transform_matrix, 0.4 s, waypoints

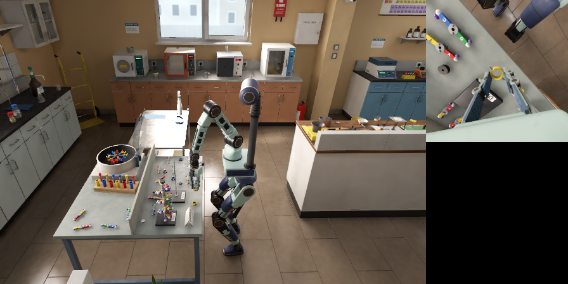R 321 155 64, 0 1 -100, -87 49 0, 33. Base. Camera 279 1688 1351, -5 -86 -51, -100 5 1
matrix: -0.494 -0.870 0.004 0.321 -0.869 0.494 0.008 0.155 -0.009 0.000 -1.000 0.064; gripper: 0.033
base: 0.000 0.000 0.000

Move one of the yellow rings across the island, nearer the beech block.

matrix: -0.678 -0.735 0.004 0.360 -0.735 0.678 0.008 0.165 -0.008 0.003 -1.000 0.210; gripper: 0.026
